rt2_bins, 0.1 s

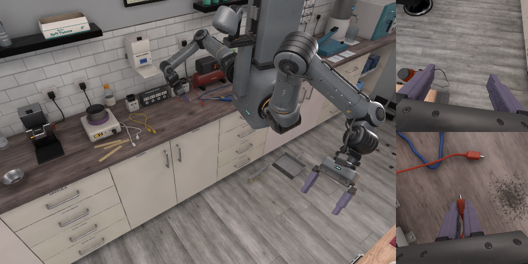R 210 -570 49, -41 2 -91, 4 100 1, 13. L 121 582 388, 62 27 -74, 26 -96 -14, 94. Base. Camera 601 893 1047, -23 -72 -65, -95 32 -2

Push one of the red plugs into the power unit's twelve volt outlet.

0 133 127 128 128 128 147 254 128 128 128 128 128 128 0 128 128 128
